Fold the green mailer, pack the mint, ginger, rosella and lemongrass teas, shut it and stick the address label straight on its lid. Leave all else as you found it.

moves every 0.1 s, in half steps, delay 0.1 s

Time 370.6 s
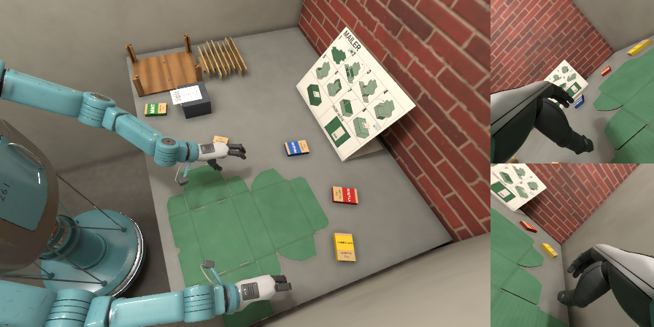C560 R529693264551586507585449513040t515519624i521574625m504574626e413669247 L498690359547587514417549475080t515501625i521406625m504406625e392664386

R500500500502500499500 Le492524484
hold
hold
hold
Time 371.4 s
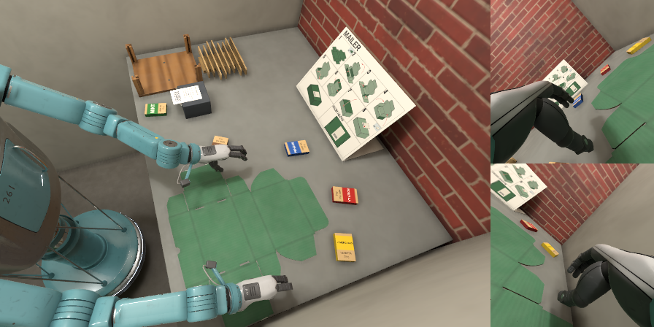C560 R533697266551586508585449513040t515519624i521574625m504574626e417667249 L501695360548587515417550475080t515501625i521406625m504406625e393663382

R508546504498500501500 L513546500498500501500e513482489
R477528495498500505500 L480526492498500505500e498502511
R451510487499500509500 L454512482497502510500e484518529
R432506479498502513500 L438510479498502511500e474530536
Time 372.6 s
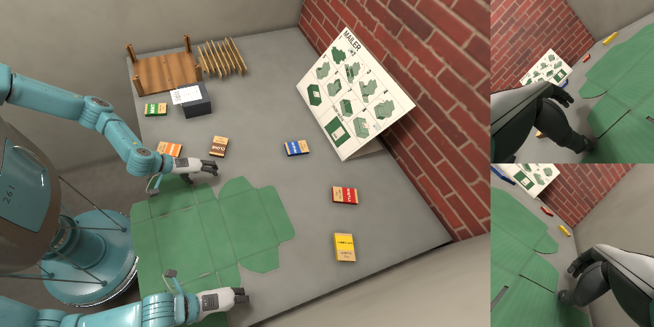C560 R497704259533594504594467512038t514521624i521574625m504575626e391684237 L470702352531595509409532475079t515500625i521406625m504406625e382673395

R450506545 L452506544e456522545
R470504536 L470506536
R489500517t503495501 L489500518t500504500
R506474506 L507474508t500503500
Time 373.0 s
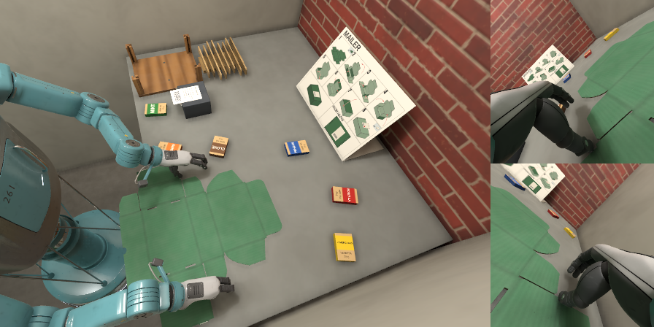C560 R490704265531595504594469512041t514519624i521574625m504575626e387687239 L463703358530595508408531475082t515503624i521406625m504406625e377676401

R516448503t504496501 L513448513498500501500
R513454502t501501500 L503452520486496507500t500498500
R506482500t499503500 L489478525473490514500t500496500
Rt499504500 L483492525467488515500
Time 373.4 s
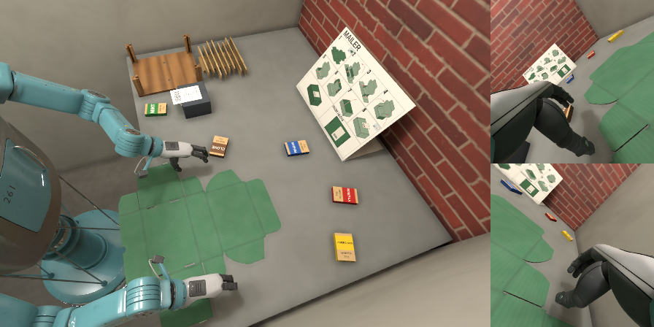C560 R493697265531595504594469512043t516516625i521574625m504575626e391685239 L463695361525597500408524469082t515503624i521406625m504406625e378674404

L482490523465488516500
L481486519465488516500
R497500503t499503500i500497500m500497500 L481484517466488518500
R481500517502492499500t500505499m500498500 L482480515466488518500
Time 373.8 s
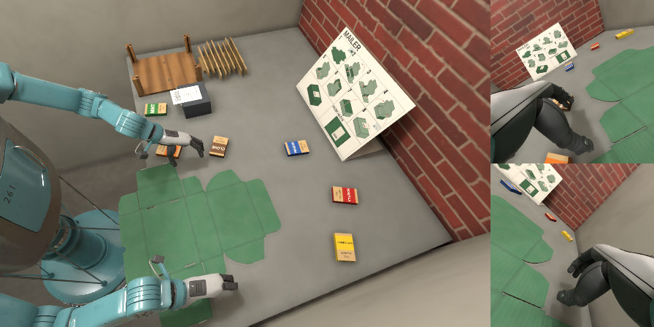C560 R493697265531595504594469512039t516520625i521574625m504574626e391685239 L459692365514596477409504458080t516501624i521406625m504406625e375674406

R465500533506484498500t499503500i500498500m500497500 L484476514465488516500e496496512
R457500540507480496500t500504499i500498499m500498499 L483474512467488515500e498494511
R455500543507478496500t500510498i500494499m500496499 L483470512467488515500
R455502543508478497500t500504500i500496500m500495500 L487468513465488516500
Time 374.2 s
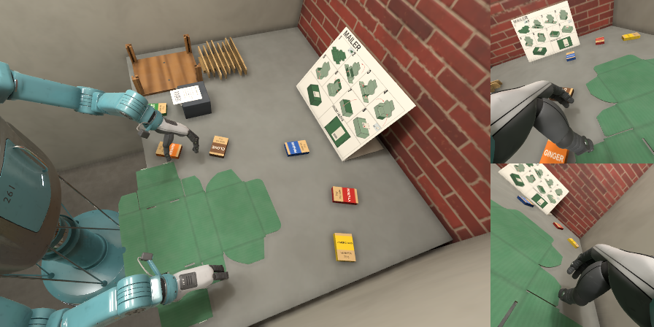C560 R484696273532594512591466523029t515526624i521570625m504570625e385687237 L455686367506589455414482452080t516501624i521406625m504406625e374674408

R457502542509478497500t500502501 L494468513465486516500
R457502540509478497500t500501501i500497501m500496501 L506480513468482513500
R459500540507478496500t500503500i500496500m500495500 L517492513470478510500
R460500539508478497500t500505500i500495500m500494500 L522500516470476510500
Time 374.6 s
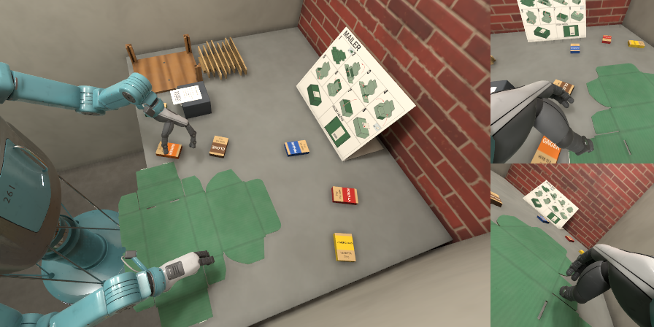C560 R475697282532592522585462535021t515529625i521565625m504565626e379688234 L456681369505576436423462448080t516501624i521406625m504406625e375674407

R461502541508478497500t500503499i500498499m500498499 L525500517470476510500
R461502541509480497500t501512497i500492498m500496498 L525500517471476508500
R462500538509480497500t500503500i500496500m500495500 L525498517471474508500
R462500538508478497500i500498501m500496501 L523500518472474510500
